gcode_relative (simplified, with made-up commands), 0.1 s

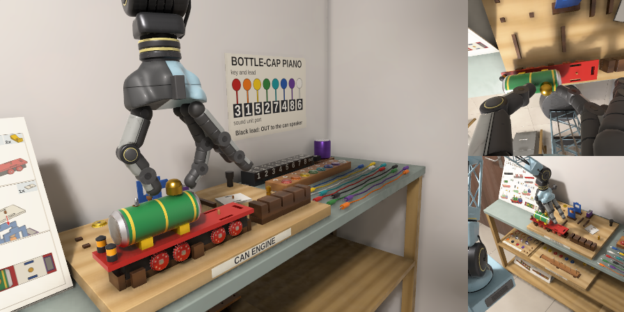R 676 203 160, 0 0 -100, -7 -100 0, 38, tips 0 -32 176, 30 124 157, 0 30 178, -30 119 162. Camera 229 402 280, 80 -57 -19, -59 -81 -6

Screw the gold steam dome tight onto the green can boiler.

G91 G1 X-0.6 Y-0.6 Z2.1 A0.0 B0.0 C2.5 S38.2
M100 (ring) 0.0 -1.7 1.2
